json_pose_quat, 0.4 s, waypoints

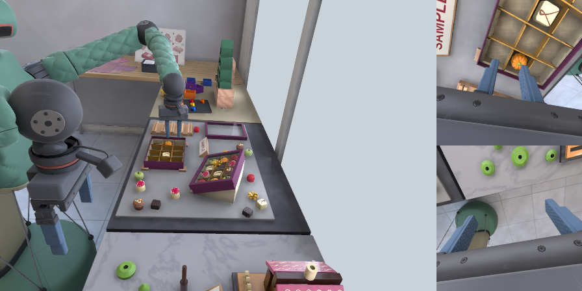R 544 -564 1052, 0 0 -100, 0 -100 0, 110. L 669 59 895, 0 0 -100, -98 -20 0, 34. Base. Camera 745 -923 1428, 10 86 -50, 99 -6 9
{"right": {"position": [0.544, -0.564, 1.052], "rotation": [0.001, -1.000, 0.000, 0.001], "gripper": 0.110}, "left": {"position": [0.669, 0.059, 0.895], "rotation": [0.001, 0.775, -0.632, 0.002], "gripper": 0.034}, "base": [0.000, 0.000, 0.000]}

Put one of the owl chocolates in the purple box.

{"right": {"position": [0.545, -0.564, 1.051], "rotation": [0.000, -1.000, 0.000, 0.001]}, "left": {"position": [0.814, 0.062, 0.895], "rotation": [-0.002, 0.808, -0.589, 0.001], "gripper": 0.045}}
